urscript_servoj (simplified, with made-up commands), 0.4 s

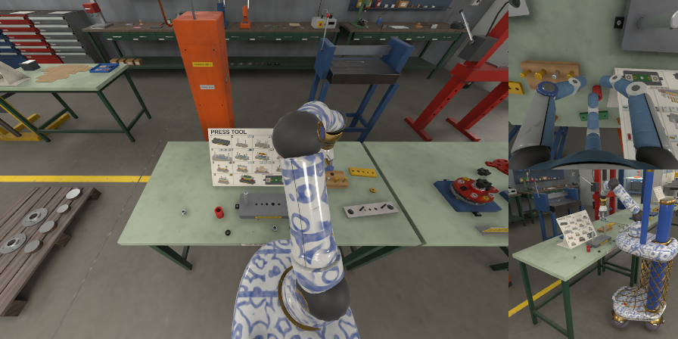R joints -26 38 -56 100 35 62 -105, 506 -120 1020, -1 -1 -100, 46 89 -1, 24, tips 0 -20 147, 17 10 147, -18 10 147. Torso joints 583. Base. Head 0 50. Camera 17 151 1603, 65 0 -76, 0 -100 0
servoj([-0.4459, 0.6598, -0.9834, 1.7400, 0.6022, 1.0891, -1.8296])
rq_move(211)
set_thumb([0.000, -0.020, 0.147])
set_index([0.017, 0.010, 0.147])
set_middle([-0.018, 0.010, 0.147])
set_torso([0.583])
set_base([0.000, 0.000, 0.0000])
set_head([0.0010, 0.8689])

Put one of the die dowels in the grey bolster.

servoj([-0.1414, 0.8901, -0.8782, 1.3684, 0.6895, 1.1961, -1.8873])
set_thumb([0.000, -0.020, 0.146])
set_index([0.018, 0.010, 0.147])
set_middle([-0.017, 0.010, 0.146])
set_head([-0.0008, 0.8688])
